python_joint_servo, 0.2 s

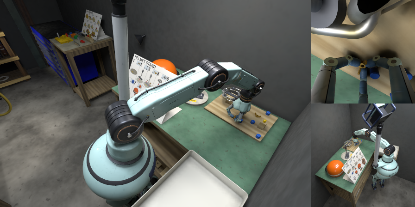R joints -30 64 52 -2 64 67, 557 333 11, -7 -3 -100, 81 -59 -4, 12, tips 0 -15 132, 11 7 131, -11 7 132. Torso joints 310. Base. Camera 144 -386 738, -7 75 -66, 100 9 -1
arm.servo_j([-0.524, 1.110, 0.912, -0.036, 1.121, 1.170])
arm.gripper.move(0.012)
arm.move_thumb(0.000, -0.015, 0.132)
arm.move_index(0.011, 0.007, 0.131)
arm.move_middle(-0.011, 0.007, 0.132)
torso.move(0.310)
base.move(0.000, 0.000, 0.000)

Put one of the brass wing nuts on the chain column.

arm.servo_j([-0.527, 1.096, 0.924, -0.040, 1.123, 1.180])
arm.gripper.move(0.000)
arm.move_thumb(0.000, -0.010, 0.129)
arm.move_index(0.009, 0.005, 0.130)
arm.move_middle(-0.007, 0.003, 0.129)
base.move(0.000, 0.000, -0.001)
